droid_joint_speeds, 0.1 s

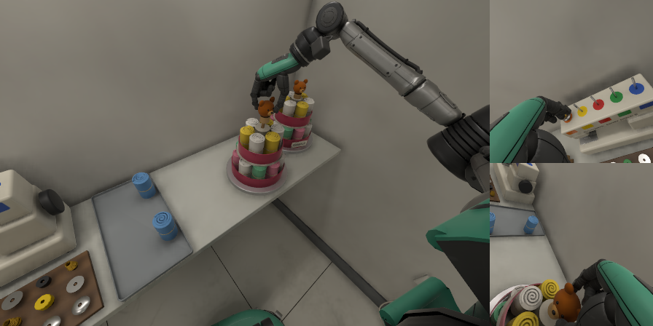R joints 80 62 -54 90 100 -78 -29, 547 -275 265, 0 1 -100, 58 81 1, 23, tips 16 20 124, 15 72 126, 6 44 68, -10 41 61, -21 40 55. L joints 113 105 -71 133 79 -97 54, 352 418 340, 1 0 -100, -86 -51 -1, 96, tips 15 12 123, 21 -106 124, 4 -106 125, -13 -107 122, -28 -104 102. Torso joints 239. Base. Head -22 38. Camera 136 -32 513, 64 -30 -71, -37 -93 5

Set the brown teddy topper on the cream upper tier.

[0.15, 0.02, -0.26, -0.07, 0.15, 0.11, -0.11, 0.92, 0.000, 0.000, 0.000, 0.000, 0.000, 0.000, 0.000, 0.000, 0.000, 0.000, 0.000, 0.000, 0.000, 0.000, 0.000, -0.01, 0.02, -0.02, 0.00, -0.01, 0.02, 0.00, 0.00, 0.000, 0.000, 0.000, 0.000, 0.000, 0.000, 0.000, 0.000, 0.000, 0.000, 0.000, 0.000, 0.000, 0.000, 0.000, 0.005, 0.000, 0.000, 0.00, 0.00, 0.00]
